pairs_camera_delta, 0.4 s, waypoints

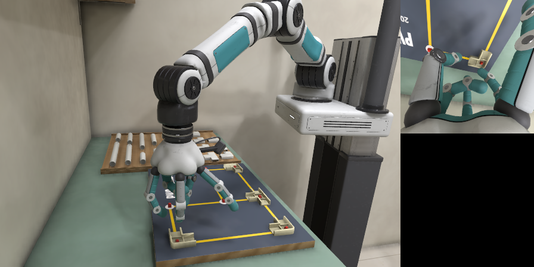R -48 153 572, -3 96 29, -44 25 -86, 46, tips 0 -30 147, 111 -36 130, 18 25 146, -18 25 146, 20 6 93. Base. Camera 387, 3 -96 -28

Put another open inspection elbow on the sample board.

position x=-14 y=-44 z=+134 rotation rx=+0.7 ry=-22.3 rz=-6.6 grip=-1 index index_x=+1 index_y=+0 index_z=-1 middle middle_x=+1 middle_y=+1 middle_z=+0 ring ring_x=-1 ring_y=+0 ring_z=-1 little little_x=+0 little_y=+0 little_z=+0 | base forward=+0 left=+0 turn_left=+0.0
